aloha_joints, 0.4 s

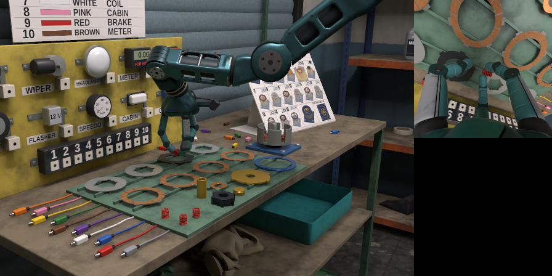R joints -27 42 53 -38 -111 -72, 544 162 71, 0 -1 -100, 0 100 -1, 27, tips 0 -31 152, 12 7 155, -17 10 153. Torso joints 758. Base. Camera -205 1055 414, 57 -78 -26, -80 -60 1
[-0.468, 0.739, 0.919, -0.667, -1.936, -1.254, 0.18, 0.000, -0.031, 0.152, 0.012, 0.007, 0.155, -0.017, 0.010, 0.153, 0.758, 0.000, 0.000, 0.000]

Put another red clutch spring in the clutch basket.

[-0.468, 0.741, 0.931, -0.671, -1.949, -1.265, 0.16, 0.000, -0.031, 0.152, 0.011, 0.006, 0.153, -0.016, 0.009, 0.152, 0.758, 0.000, 0.000, 0.000]
